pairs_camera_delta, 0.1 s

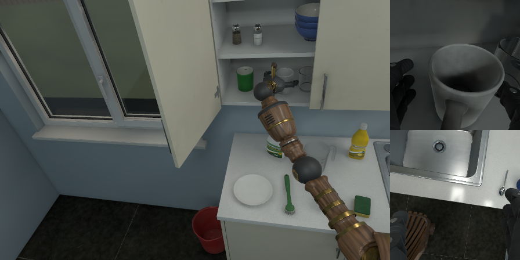R 1186 219 973, 23 42 88, 97 -17 -17, 126, tips 0 -75 145, 23 74 147, 0 74 147, -23 74 147. L 392 -226 1402, 53 -32 78, 85 23 -48, 111, tips 0 65 145, 23 -63 147, 0 -63 146, -23 -63 146. Camera 2221, -15 -75 -64

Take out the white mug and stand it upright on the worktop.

R: position x=+0 y=+0 z=+0 | L: position x=+2 y=-1 z=+2 rotation rx=+0.0 ry=+0.1 rz=+0.1 grip=-9 thumb thumb_x=+0 thumb_y=-5 thumb_z=+0 index index_x=+0 index_y=+5 index_z=+0 middle middle_x=+0 middle_y=+5 middle_z=+0 ring ring_x=+0 ring_y=+5 ring_z=+0
